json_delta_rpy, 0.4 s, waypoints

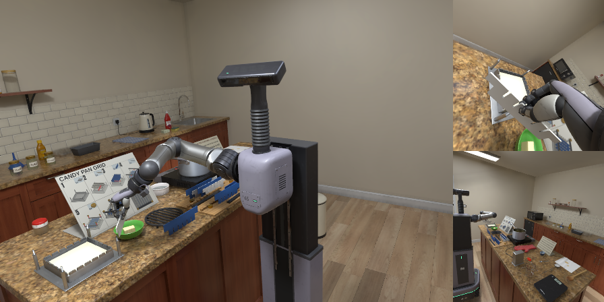R 466 -325 170, 12 -9 -99, 77 -62 14, 0, tips 11 35 104, 19 44 106, 4 45 105, -8 37 47. Base. Camera 888 695 657, -67 -70 -26, -71 70 -8

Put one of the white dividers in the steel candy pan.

{"arm": {"position": {"x": 74.4, "y": -39.4, "z": -13.8}, "rotation": {"roll": 0.2, "pitch": 0.3, "yaw": -22.9}, "thumb": {"thumb_x": 6.7, "thumb_y": 31.0, "thumb_z": -17.3}, "index": {"index_x": -3.0, "index_y": -16.0, "index_z": -7.8}, "middle": {"middle_x": 0.1, "middle_y": -15.7, "middle_z": -9.9}, "ring": {"ring_x": 0.0, "ring_y": -0.4, "ring_z": 0.0}}, "base": {"forward": 0.1, "left": 0.0, "turn_left": 0.0}}
